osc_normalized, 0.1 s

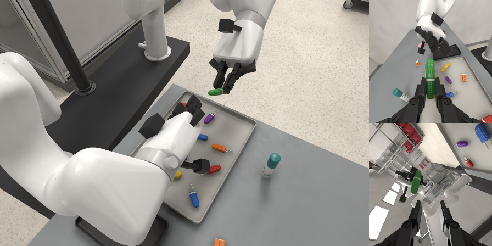R 459 -153 1062, -11 98 -19, -69 -21 -69, 34. L 500 -29 1054, 0 -94 -34, -96 10 -27, 17. Camera 613 -440 1465, -29 51 -81, 89 45 -3

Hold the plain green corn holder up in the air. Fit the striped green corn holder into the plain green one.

[-0.019, -0.004, -0.005, -0.072, -0.077, 0.061, 0.23, 0.004, -0.002, -0.010, 0.086, 0.035, 0.065, 1.00]
